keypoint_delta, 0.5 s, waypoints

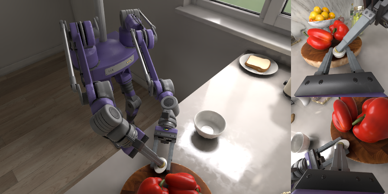R 38 641 347, 65 74 -14, -64 44 -63, 0. L 42 657 339, -21 18 -96, -98 0 21, 42. Camera 1620, -1 70 71, 100 1 0

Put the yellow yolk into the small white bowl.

R500481499508496516487509486 L500500500504500499495500501
